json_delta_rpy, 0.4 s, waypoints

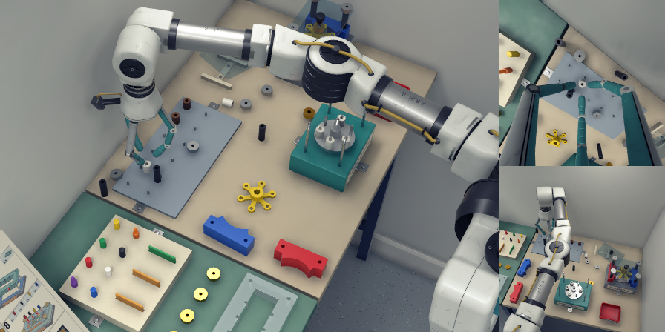R 748 -40 60, 0 0 -100, 17 -99 0, 28, tips 0 -21 199, 18 10 200, -18 10 200. Base. Camera 48 793 1439, 29 -53 -80, -85 -52 4

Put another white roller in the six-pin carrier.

{"arm": {"position": {"x": 0.2, "y": -0.4, "z": -38.9}, "rotation": {"roll": -0.4, "pitch": 0.0, "yaw": 0.0}, "thumb": {"thumb_x": 0.0, "thumb_y": 0.5, "thumb_z": 0.7}, "index": {"index_x": 0.0, "index_y": -0.1, "index_z": 0.1}, "middle": {"middle_x": 0.0, "middle_y": -0.1, "middle_z": 0.1}}, "base": {"forward": -0.1, "left": 0.1, "turn_left": 0.0}}
